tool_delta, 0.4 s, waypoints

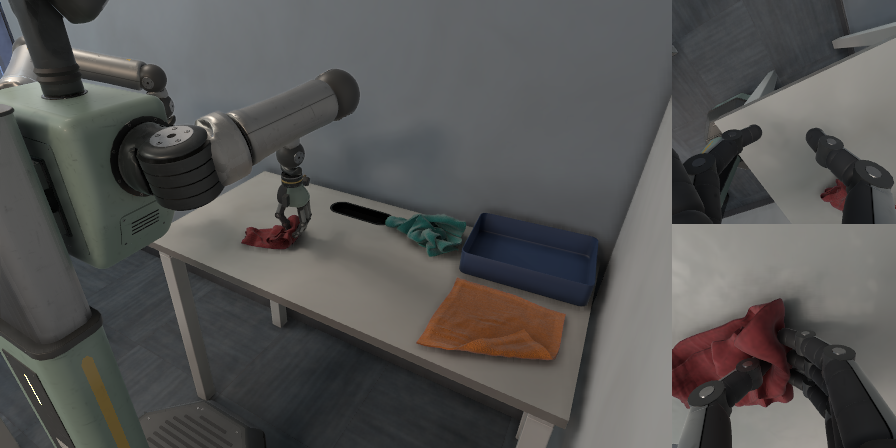R -130 686 1110, -1 100 0, 95 1 -32, 12, tips 0 -20 145, 23 3 148, 0 10 148, -23 8 148. L -503 592 1243, 0 100 0, 88 0 47, 42, tips 0 31 145, 23 -103 129, 0 -29 147, -23 -103 129. Base. Camera 726, -1 52 85, 100 1 0

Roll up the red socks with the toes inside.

R500485473479501501488t500515494i500490495m500490496r500490496 L500499500500500500501t500500500i500500500m500500500r500500500
